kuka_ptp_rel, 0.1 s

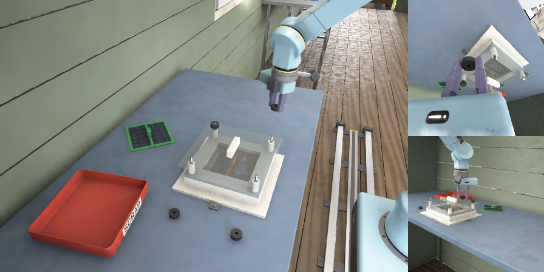R joints 64 28 42 116 -39 53 -72, 426 -226 152, 0 1 -100, -77 63 1, 26. Torso joints 488. Base. Camera 337 546 585, 31 -75 -58, -92 -38 0

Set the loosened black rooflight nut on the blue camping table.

PTP_REL {A1 -2.15, A2 0.61, A3 -3.71, A4 -0.97, A5 1.59, A6 -0.72, A7 9.86}
GRIP(0.0)
